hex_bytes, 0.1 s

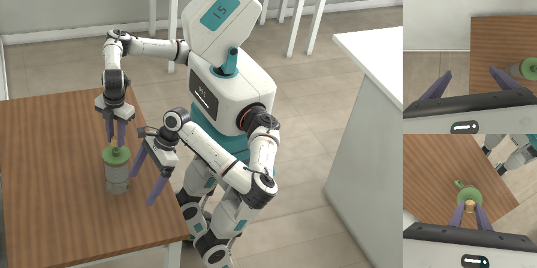R -194 1192 1280, 0 100 0, 86 0 -51, 33. L -86 1154 1039, -36 91 -19, -47 0 88, 116. Base. Camera 2244, 6 66 75, 100 -8 0

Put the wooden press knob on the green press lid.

7FB7F58258097FB8C6D1E800800800800800800174800800800
